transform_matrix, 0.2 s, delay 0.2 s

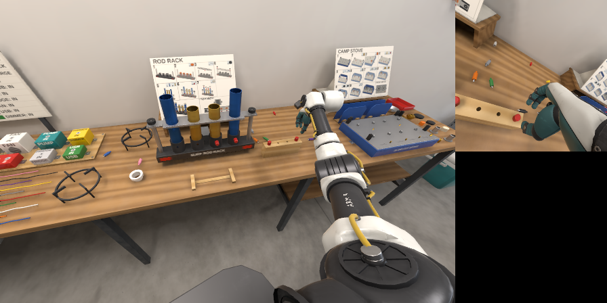R 517 -686 152, 0 1 -100, 87 -49 -1, 35, tips 15 22 124, 24 71 125, 6 72 125, -10 40 66, -21 39 60. Base. Head -28 42. Camera 84 -45 649, 63 -35 -70, -47 -88 1
matrix: 0.491 0.871 -0.005 0.517 0.871 -0.491 0.007 -0.686 0.003 -0.007 -1.000 0.152; gripper: 0.035; thumb: 0.015 0.022 0.124; index: 0.024 0.071 0.125; middle: 0.006 0.072 0.125; ring: -0.010 0.040 0.066; little: -0.021 0.039 0.060
base: 0.000 0.000 0.000
head: -0.487 0.733

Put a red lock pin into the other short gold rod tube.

matrix: 0.494 0.869 -0.004 0.517 0.869 -0.494 0.001 -0.683 -0.001 -0.004 -1.000 0.097; thumb: 0.015 0.021 0.124; middle: 0.006 0.071 0.125; little: -0.021 0.040 0.059
